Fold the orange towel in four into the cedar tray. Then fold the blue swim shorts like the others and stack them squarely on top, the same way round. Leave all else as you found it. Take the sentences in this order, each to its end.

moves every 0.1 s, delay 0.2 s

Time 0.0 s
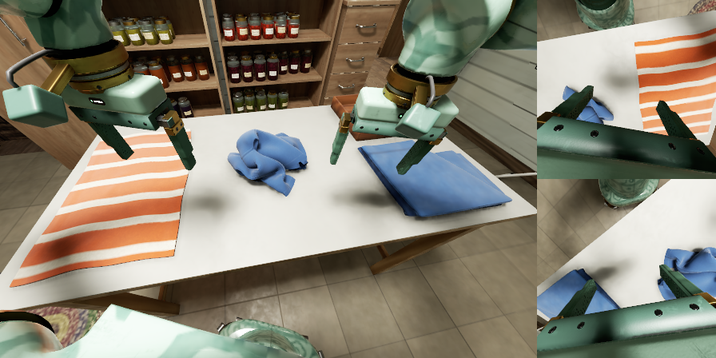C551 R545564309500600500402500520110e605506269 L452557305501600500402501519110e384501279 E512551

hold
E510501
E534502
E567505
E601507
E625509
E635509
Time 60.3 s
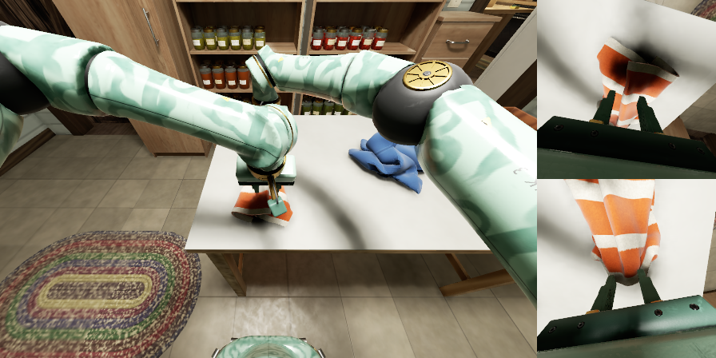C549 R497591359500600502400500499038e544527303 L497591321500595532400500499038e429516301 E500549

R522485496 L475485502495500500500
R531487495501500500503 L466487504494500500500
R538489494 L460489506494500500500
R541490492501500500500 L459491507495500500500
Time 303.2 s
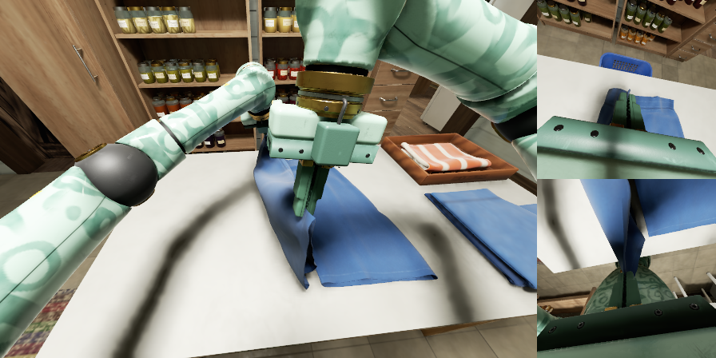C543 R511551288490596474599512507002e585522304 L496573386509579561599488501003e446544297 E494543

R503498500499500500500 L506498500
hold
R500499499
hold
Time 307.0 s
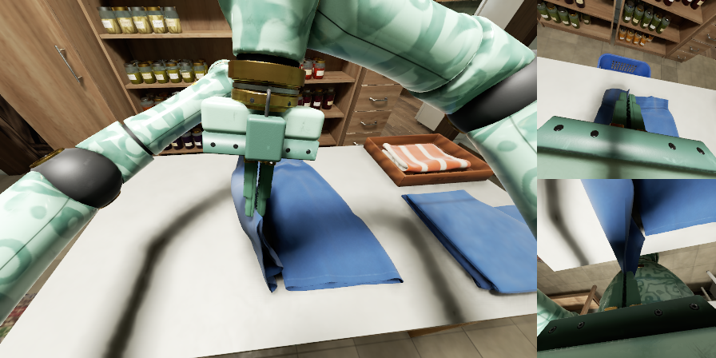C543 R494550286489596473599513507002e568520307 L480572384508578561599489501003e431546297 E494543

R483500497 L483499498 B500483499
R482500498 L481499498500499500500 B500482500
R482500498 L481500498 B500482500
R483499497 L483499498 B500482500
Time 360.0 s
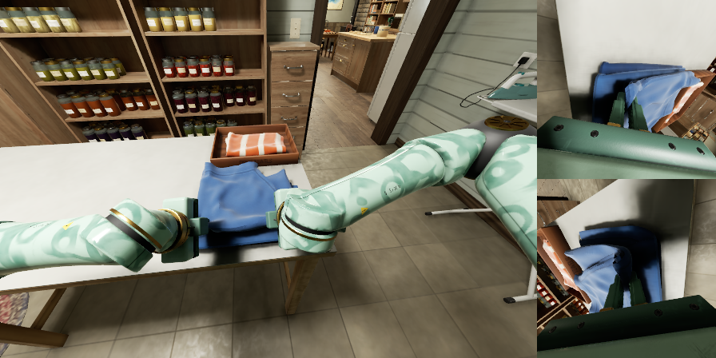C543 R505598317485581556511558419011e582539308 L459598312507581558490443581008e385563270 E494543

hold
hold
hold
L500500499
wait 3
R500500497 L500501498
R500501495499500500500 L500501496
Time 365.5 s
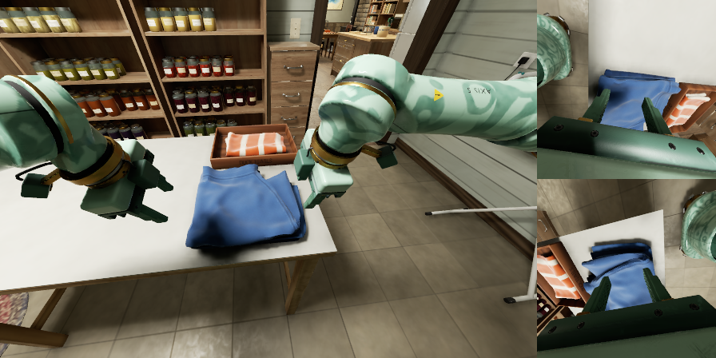C543 R520572318488596526512527405057e599527299 L444573309511595529488472595057e376540264 E494543

R519493511497500499500 L480493507497500500500
R513495508498500499500 L485495505498500500500
R507497504 L492497502
hold
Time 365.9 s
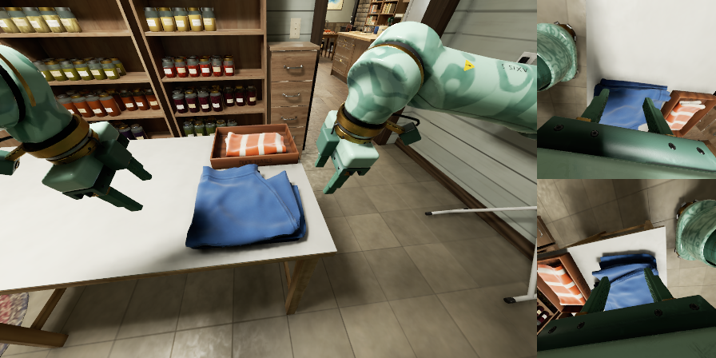C543 R529568324488597520512521403060e605526295 L434568312512596523488478597060e373539259 E494543

hold
L500500500
R500499499500500500507 L500499500500500500507
R504496497499500500500 L498496497499500500500
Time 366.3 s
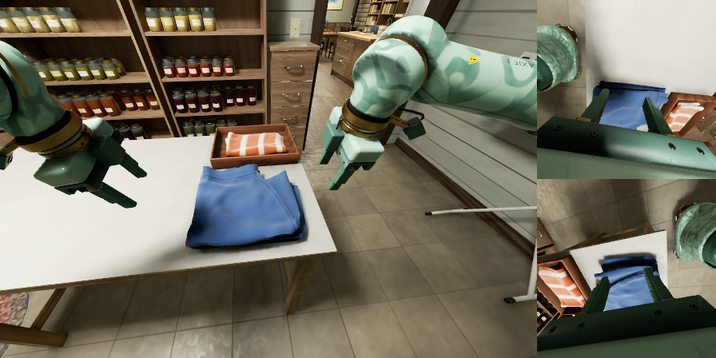C543 R531567325489598519512520403060e606526294 L432568312512597523488479597060e373539258 E494543

R509493495499500500514 L495493493498500500514
R514488492498500500500 L491488489498500500500
R518485489498500500514 L489485486498500500514
R520483488498500499500 L488483485497500500500
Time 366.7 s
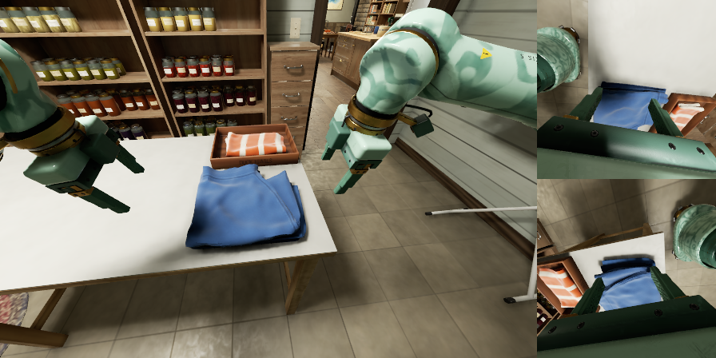C543 R534566324489598518512519403081e607525293 L430566311512597521488481597081e372538257 E494543

R519484488497499499510 L488483485497500500510
R518485490 L489485487497500501500
R516487491498500500505 L490488489498500501505
R512490493 L493490491498500500500
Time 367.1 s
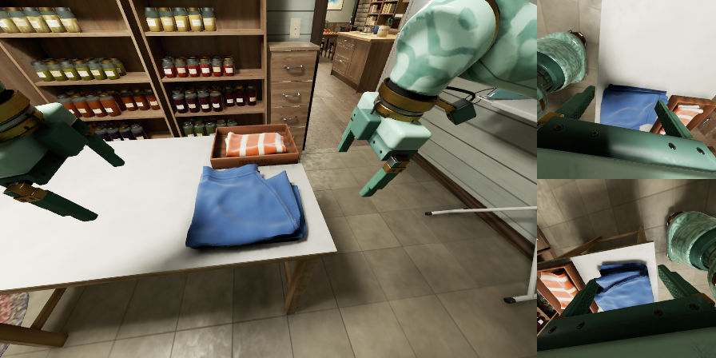C543 R541560320489598515513516402105e613523288 L426560306512598518487483598105e370534252 E494543

R508493495499500499500 L495493494
R504497497499500499500 L497496497
R501499499
hold
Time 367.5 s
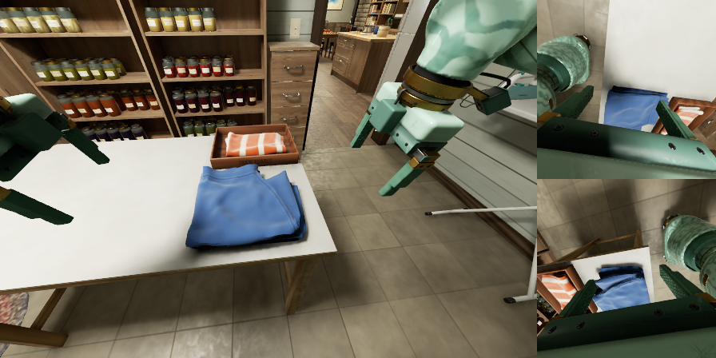C543 R546555317490599513513514402110e616522284 L423555302512598516487486598110e369532249 E494543

hold
hold
hold
hold
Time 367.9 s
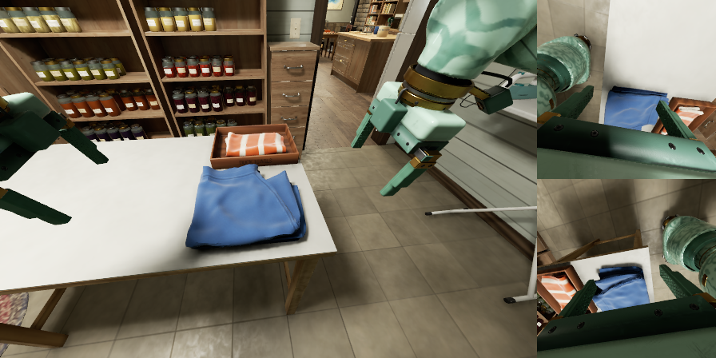C543 R546555317490599513513514402110e616522284 L422555302512598515487486598110e369532249 E494543

hold
hold
hold
hold
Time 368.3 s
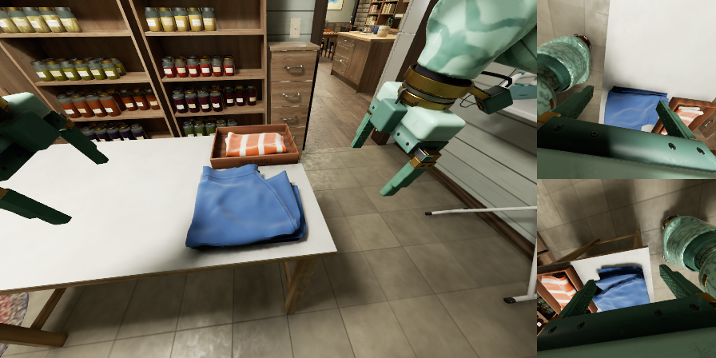C543 R546555317490599513513514402110e616522284 L422555302512598515487486598110e369532249 E494543

done
